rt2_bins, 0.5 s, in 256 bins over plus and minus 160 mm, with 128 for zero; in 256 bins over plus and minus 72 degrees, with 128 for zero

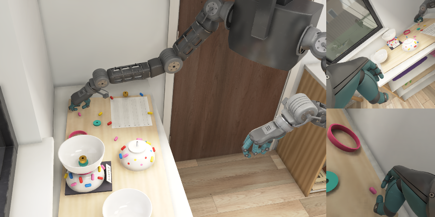R 561 -662 39, -10 -30 -95, 92 -39 3, 11, tips 17 28 107, 18 66 107, 7 44 74, -10 40 66. L 518 241 313, 0 0 -100, -77 64 0, 40, tips 15 -19 125, 23 -74 125, 6 -74 125, -10 -40 66. Base. Camera 1408 492 1183, -62 -46 -63, -62 78 4

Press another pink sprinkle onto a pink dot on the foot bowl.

0 133 129 106 129 129 129 223 128 128 128 128 128 128 128 128 128 128 128 128 128 128 128 128 128 128 149 128 128 128 128 128 128 128 128 128 128 128 128 128 128 128
